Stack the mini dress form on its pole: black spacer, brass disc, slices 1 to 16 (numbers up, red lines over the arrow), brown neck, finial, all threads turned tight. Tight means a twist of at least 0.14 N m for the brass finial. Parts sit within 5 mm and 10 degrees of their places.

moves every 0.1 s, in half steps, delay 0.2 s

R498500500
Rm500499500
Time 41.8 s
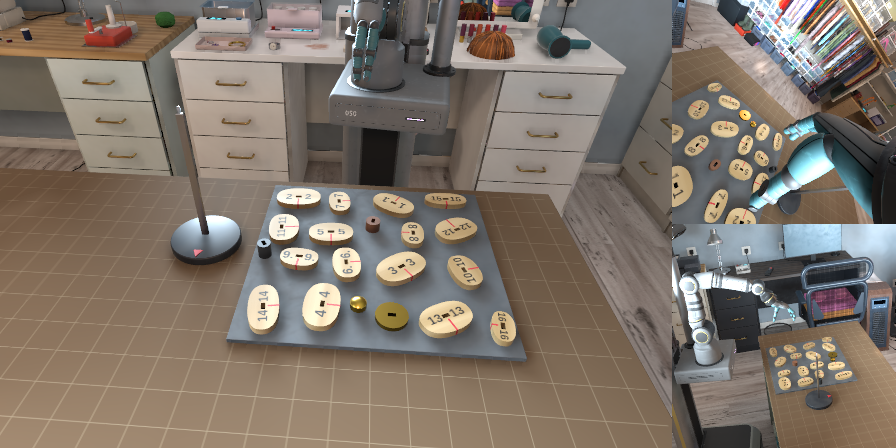C538 R511560430500600500481500402081t513490603i518589604m503590605e524498532

Ri498500500m500484499
Ri496500500m500463488
Ri496500500m501453468
Ri497500500m502465463
Rm501485474
hold
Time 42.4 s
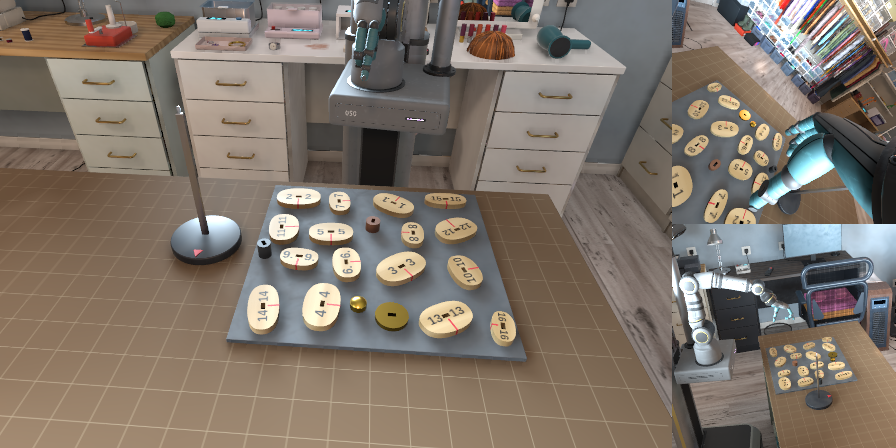C538 R511560430500600500481500402062t513490603i514589604m504540577e524498533

Rm500499495
Rm500500496
R489512494498502498500t500506501i500495501
R473530484498504491500t500511501i500489501
R450558473497508485500t500512501i500488501
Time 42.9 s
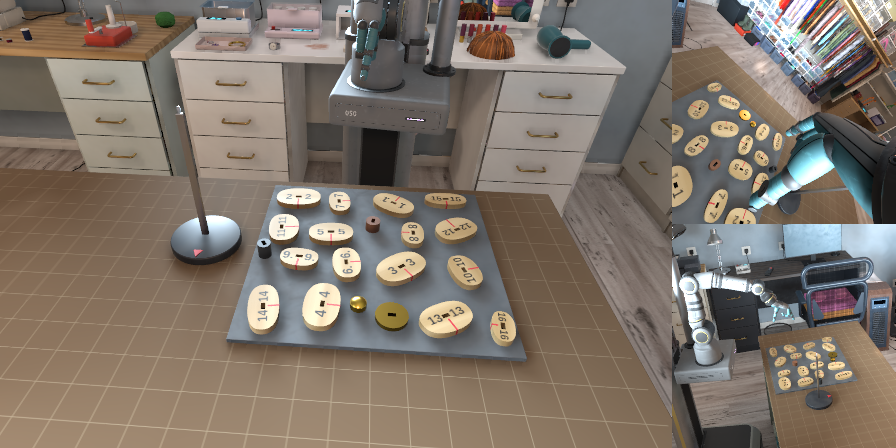C538 R511560430500600500481500402059t513491604i513587604m505537563e524498532

R432582463494510480500t500512500i500487500
R417600456492512478500t500512500i500487500
R410608452491514476500t500512500i500489500
R404612451491514476500t500505500i500496500m500500499
R404614451489514473500t501514498i501487498m500500497
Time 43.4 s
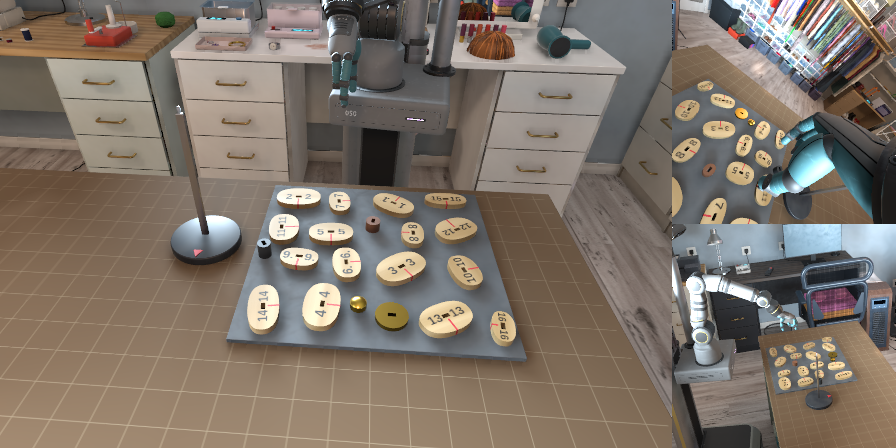C538 R500574423512599496476499403029t513510605i513567605m505537563e520499520

R404614451489514473500t500502500i500498500m501500500
R404614449489516473500t500501500i500498500m500500501
R404614449489516473500i499504501
R406614450489514473500
R408614450489514473500t500499500
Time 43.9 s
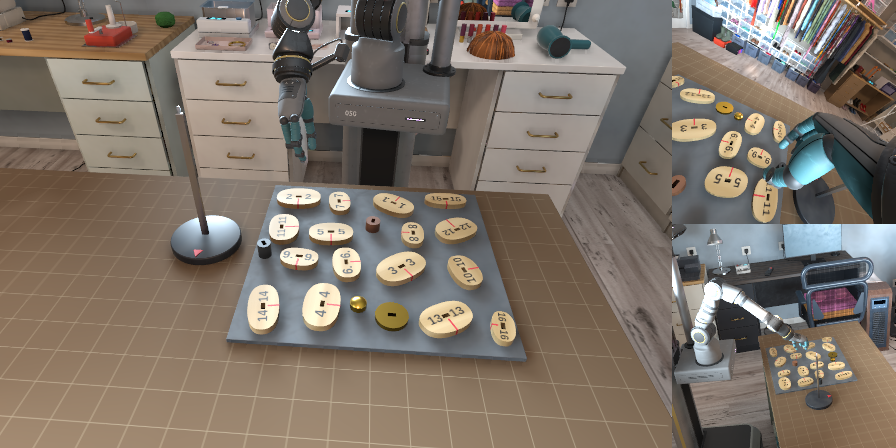C538 R483595414528595489466499406021t513516604i513562605m505537562e507508501

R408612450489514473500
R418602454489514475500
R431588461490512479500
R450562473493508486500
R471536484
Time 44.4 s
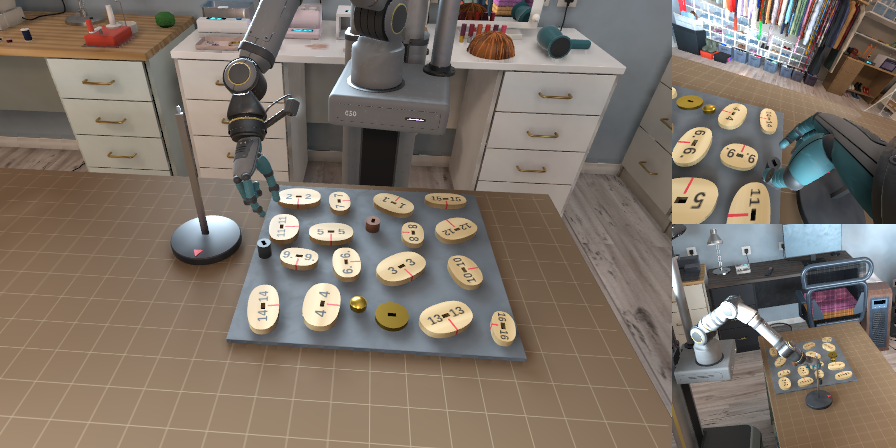C538 R467616405543589481458501409022t513515604i513563606m505537562e489526489

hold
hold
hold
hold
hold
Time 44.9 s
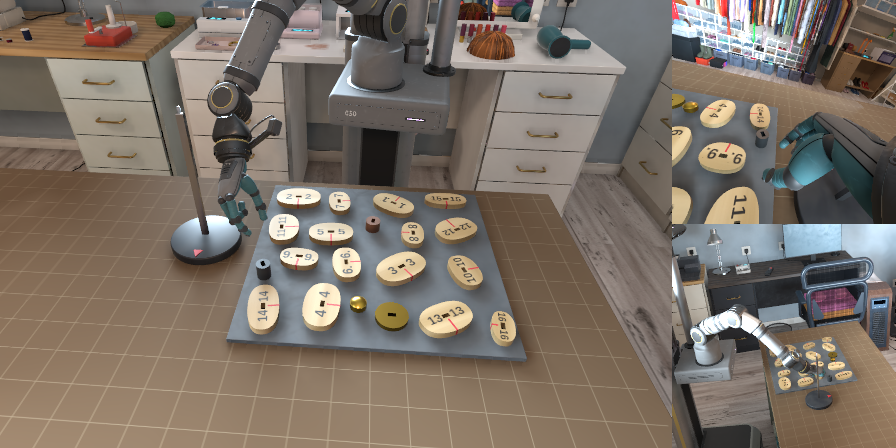C538 R463620403545587479457500410022t513515604i513563606m505537562e486532488

R500494500500502500500
R503470497500506500500
R504440491500512500500
R508402483500518500500
R511372478500522500500
R511354476500526500500
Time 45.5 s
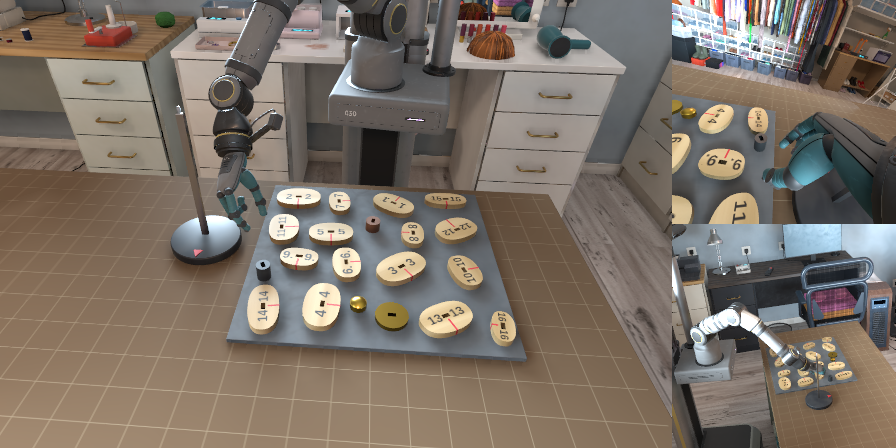C538 R464614401544587477453500412022t513515604i513563606m505537562e488527489

R512344474500528500500
R512342472500532500500
R513354470500534500500
R515406468500540500500
R515470468498544500500
